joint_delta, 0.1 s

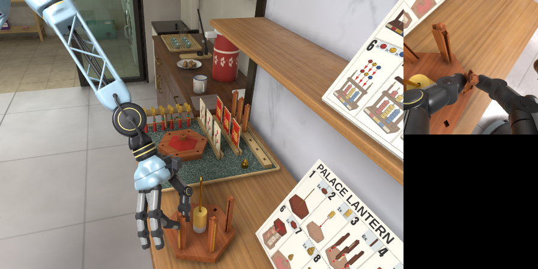R joints -18 43 -59 128 -2 6 149, 497 -424 930, 1 -65 -76, -99 -10 8, 9, tips 0 -17 175, 30 95 176, 0 15 178, -30 95 176. Torso joints 469. Base. Camera 174 -806 1533, 59 57 -57, 71 -70 3

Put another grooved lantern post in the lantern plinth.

R501500502500500501500501t500499500i500500500m500501500r500500500 B500500500
